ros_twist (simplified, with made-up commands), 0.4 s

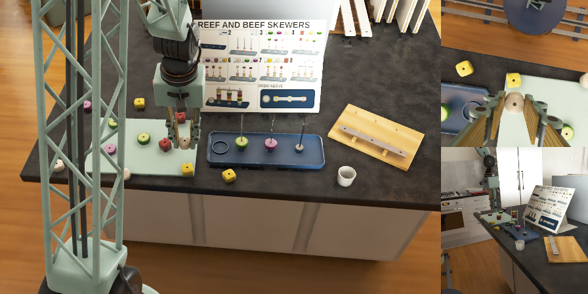R 558 -75 125, 0 2 -100, -4 100 2, 34. Camera -220 -251 1018, 65 6 -76, 9 -100 -1

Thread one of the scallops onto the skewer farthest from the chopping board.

twist: {linear: {x: 0.046, y: -0.182, z: 0.125}, angular: {x: 0.00, y: 0.00, z: 0.00}}
gripper: {position: 0.031}
